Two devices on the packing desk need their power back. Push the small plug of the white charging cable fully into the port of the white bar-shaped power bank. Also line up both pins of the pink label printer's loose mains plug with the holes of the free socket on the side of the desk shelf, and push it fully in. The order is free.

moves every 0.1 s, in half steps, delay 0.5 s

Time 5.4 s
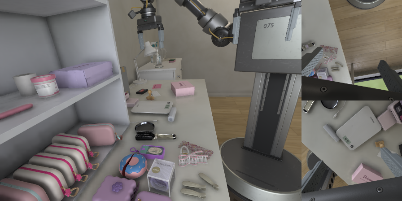C522 R498509434500600500425500566110e535435486 L573509359500600500575500433110e644425361

hold
R495506503503494503500
R486514512507484511496
R480522517508478517500
R476526520509474518500
R474526521511472518500
R474526521511470518497
R476526518511472518500
R476526520511472520500
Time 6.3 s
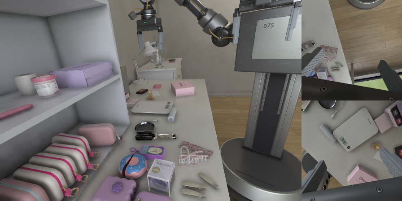C522 R496512436494600503420493560106e535435486 L573509359500600500575500433110e644425361

R474526521511472520500
R474526519511472520496
R474526519511472518500
R476526518511472518500
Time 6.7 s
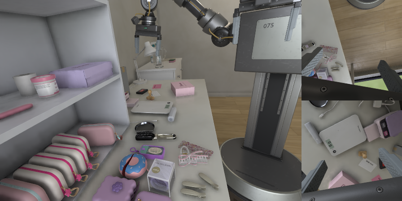C522 R491517440480598507412479542103e534437488 L573509359500600500575500433110e644425361

R476524518511472520500
R474524519511472520496
R473524517511472520500
R475526516511472518500
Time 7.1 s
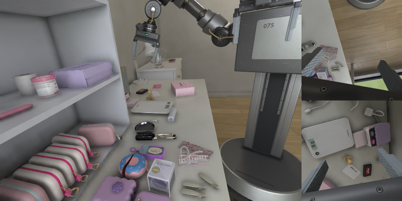C522 R486523444466594509409465522099e533439490 L573509359500600500575500433110e644425361

R475526516511470518500
R476524518511472518496
R476524518511472520500
R477524516509472520500
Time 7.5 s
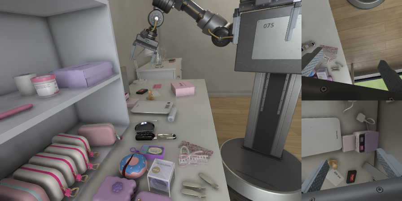C522 R480527447452587508412452502095e531442494 L573509359500600500575500433110e644425361

R477524516509472520500
R475524516511472518496
R475524516511472518500
R475524516511472518500
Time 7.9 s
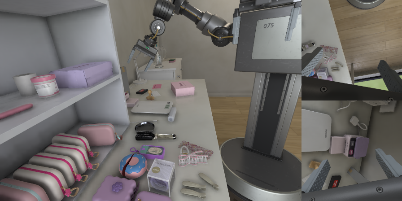C522 R475533451440580504421442481091e529448500 L573509359500600500575500433110e644425361

R477524516511472520500
R477524514511472520496
R478526510511470520500
R478524503511470518500
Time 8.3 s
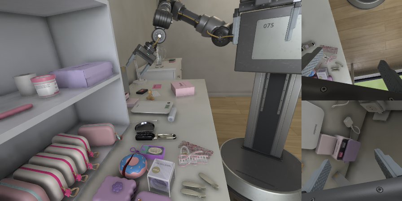C522 R470537454430572496435434462087e527458510 L573509359500600500575500433110e644425361

R480524501511472518500
R480524501511472520497
R481524498513472518500
R481524497514474517497
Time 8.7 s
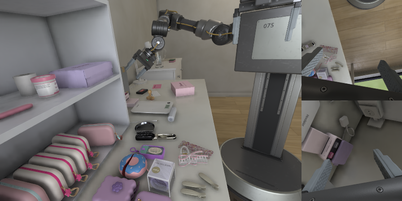C522 R465543457423562486453430446083e528476524 L573509359500600500575500433110e644425361

R478526495519476512500
R480530493526482504500
R481532488531486501500
R482532484533486498496
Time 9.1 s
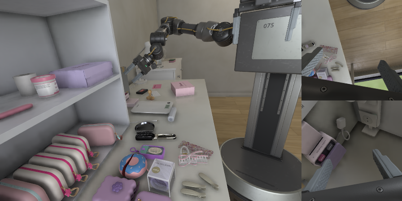C522 R461547456420554475473430434080e532480530 L573509359500600500575500433110e644425361

R481532480533486498500
R480532478533486498497
R479532474533488498500
R479530472533488498500
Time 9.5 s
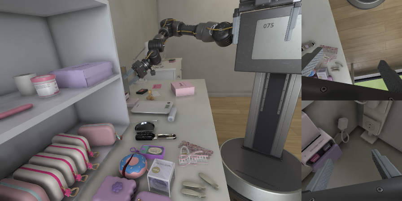C522 R457553455420554473486441420077e530486530 L573509359500600500575500433110e644425361

R478530470533488500500
R478530470535488500496
R480530470535488500500
R480528470533488498500
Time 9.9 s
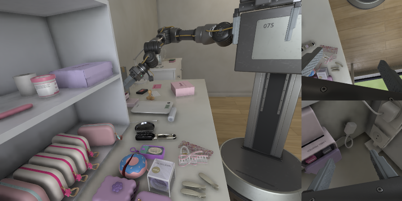C522 R453560451423561479494461408070e524500525 L573509359500600500575500433110e644425361

R481528472531488499500
R483524473527488500500
R489516482518492500500
R496508491510496500497
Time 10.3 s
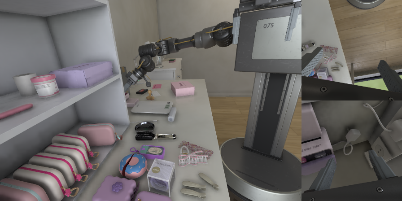C522 R448566445425565487503483401066e518518515 L573509359500600500575500433110e644425361

R500500498502500501497
R502500500500500500497
hold
hold
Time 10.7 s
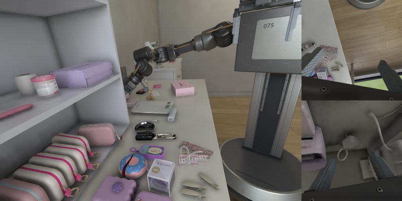C522 R445571440426567493510501401066e515527504 L573509359500600500575500433110e644425361

hold
R488514501500504502500
R476528502500508502500
R469540501499508502500
R468538504499508502500
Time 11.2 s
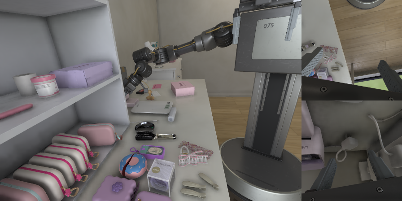C522 R445571439427568494511503401063e514527504 L573509359500600500575500433110e644425361

R472534503
R475526500
R479524499
R481520498
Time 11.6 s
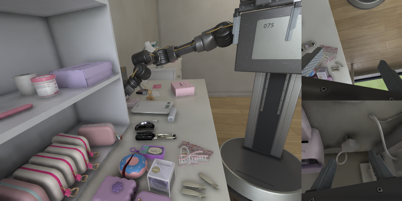C522 R441576440426567497507503400063e515529502 L573509359500600500575500433110e644425361

R487514499
hold
hold
R502498500500500500460
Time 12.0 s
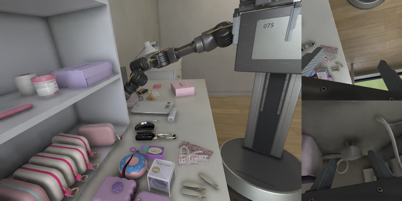C522 R436582440425566498505502400063e515532501 L573509359500600500575500433110e644425361

R500498500500500500460
R500498500500500500460
R500498500500500500460
R502498500500500500490
R500498500500500500490
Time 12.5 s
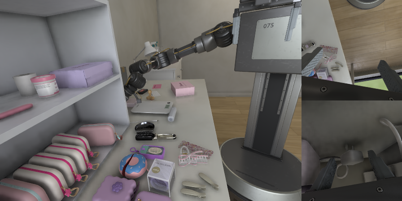C522 R434584440425566498505502400063e515533500 L573509359500600500575500433110e644425361

R500500500500500500490
hold
hold
hold
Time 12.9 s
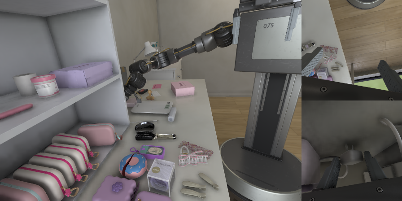C522 R434584440425567498505502400048e515533500 L573509359500600500575500433110e644425361

hold
R502482500493504498500
R501466498485508496500
R500458498478510495500
R498466499476512496500
R493476498474514494500
R491484498471516493500
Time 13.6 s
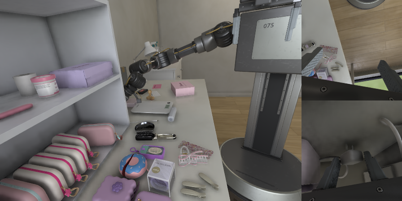C522 R434584440425567498505502400048e515533500 L573509359500600500575500433110e644425361

R491488496469516493500
R493490498470514495500
R493490498470514495500
R491488498472514495500
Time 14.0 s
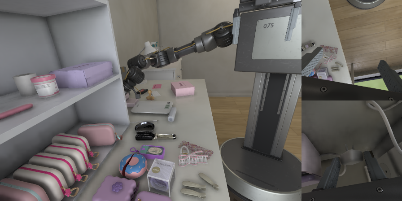C522 R434577439428569493497487401048e514531501 L573509359500600500575500433110e644425361

R491488496471516493500
R491490496469516493500
R493490496469516493500
R491490498469514493500
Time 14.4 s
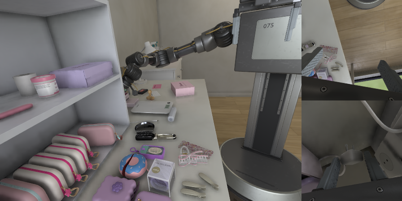C522 R432575439430570486486467407048e515530502 L573509359500600500575500433110e644425361

R491488498469514493500
R491488498469514493500
R493488496469516493500
R491488496469516493500
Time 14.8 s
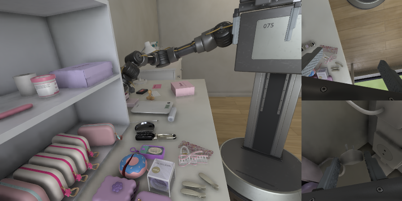C522 R430573438432570479474450417048e515531503 L573509359500600500575500433110e644425361

R491490496474514494500
R493492498476510496500
R498494499485506497500
hold
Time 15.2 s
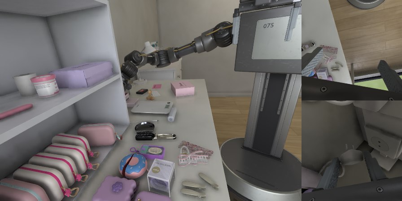C522 R428571438433569471463436433048e516531504 L573509359500600500575500433110e644425361

R500496498
R500498498
hold
R500498500498500500500
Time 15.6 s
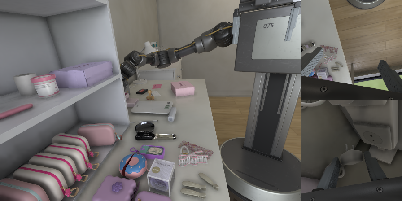C522 R427570437434566465455427449048e517532505 L573509359500600500575500433110e644425361

R500498498491504498500
R496498499483510496500
R495498497476512496500
R493498498474514494500
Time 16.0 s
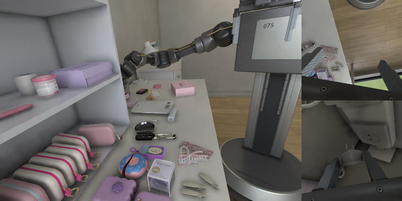C522 R426570437434566465454427450048e517532505 L573509359500600500575500433110e644425361

R493498496472514495500
R491496496472514495500
R493498496472514495500
R491496496471514493500
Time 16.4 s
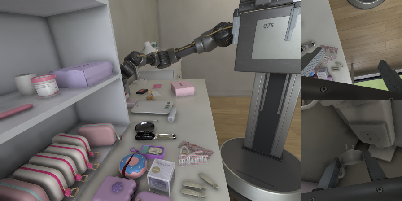C522 R426569437433564462450424459048e518534506 L573509359500600500575500433110e644425361

R493498498471514493500
R491496498472514495500
R493498496472514495500
R491498496472514495500
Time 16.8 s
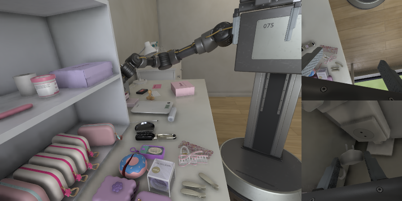C522 R424569437432560458444421477048e519536506 L573509359500600500575500433110e644425361

R492496494474514494500
R491496490476512494500
R492496483483508496500
R492496477
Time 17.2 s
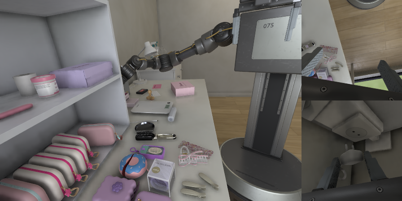C522 R423569436431555453439421498048e520540506 L573509359500600500575500433110e644425361

R496500483
R498498490
hold
hold
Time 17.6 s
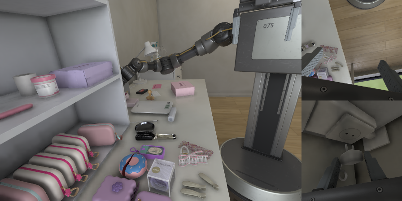C522 R421569435429551451435425516048e521544504 L573509359500600500575500433110e644425361

hold
hold
hold
R499498494
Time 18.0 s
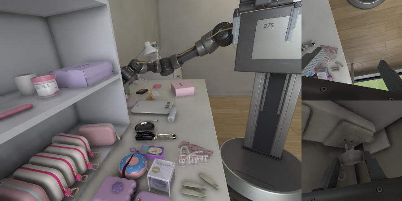C522 R420569432429550450435426518048e521544502 L573509359500600500575500433110e644425361

R498498490500500502500
R497498486
R497498488
R497496488
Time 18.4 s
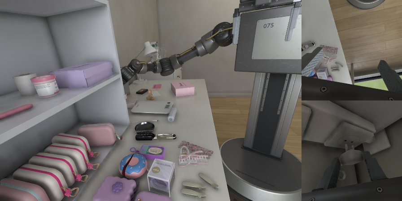C522 R420569432429550450435426518048e521545502 L573509359500600500575500433110e644425361

R498498490
R498500490
R498500490
R498500490
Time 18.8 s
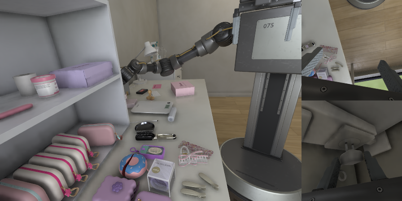C522 R419568430429550451436425518048e520545500 L573509359500600500575500433110e644425361

hold
R499500494
hold
hold
